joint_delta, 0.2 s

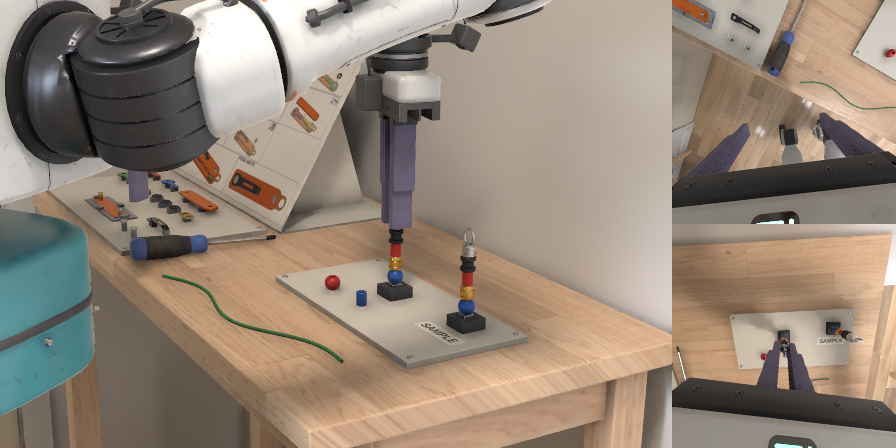R joints 109 35 -111 82 -74 83 88, 535 -218 105, 0 0 -100, -72 -70 0, 14. L joints 104 35 -95 107 -78 90 -109, 423 123 128, 0 0 -100, 0 -100 0, 128. Torso joints 346. Base. Camera -580 -701 448, 86 43 -28, 45 -89 0

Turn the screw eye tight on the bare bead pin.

R500499500499500500515515 B500500500
